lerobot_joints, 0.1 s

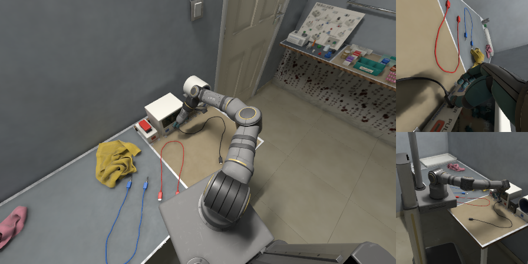R joints 60 85 72 74 143 -69 59, 527 -66 80, 31 11 -94, -37 93 -1, 29, tips 13 19 104, 18 60 105, 4 60 105. Torso joints 568. Base. Head -30 54. Camera 3 121 770, 50 -29 -81, -50 -86 0
{"j1.pos": 60.1, "j2.pos": 84.9, "j3.pos": 71.8, "j4.pos": 74.2, "j5.pos": 142.7, "j6.pos": -68.6, "j7.pos": 59.4, "grip.pos": 36, "thumb_x.pos": 12.7, "thumb_y.pos": 18.8, "thumb_z.pos": 104.1, "index_x.pos": 17.9, "index_y.pos": 60.0, "index_z.pos": 105.4, "middle_x.pos": 3.8, "middle_y.pos": 60.1, "middle_z.pos": 104.9, "t1.pos": 568.0, "forward.pos": 0.0, "left.pos": 0.0, "turn_left.pos": 0.0, "pan.pos": -30.3, "tilt.pos": 54.2}

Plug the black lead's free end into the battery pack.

{"j1.pos": 60.7, "j2.pos": 85.0, "j3.pos": 72.2, "j4.pos": 72.7, "j5.pos": 141.7, "j6.pos": -81.1, "j7.pos": 46.8, "grip.pos": 35, "thumb_x.pos": 12.5, "thumb_y.pos": 18.7, "thumb_z.pos": 104.1, "index_x.pos": 18.6, "index_y.pos": 59.7, "index_z.pos": 105.4, "middle_x.pos": 3.8, "middle_y.pos": 60.2, "middle_z.pos": 104.9, "t1.pos": 567.9, "forward.pos": 0.0, "left.pos": -0.1, "turn_left.pos": 0.0, "pan.pos": -30.1, "tilt.pos": 54.2}
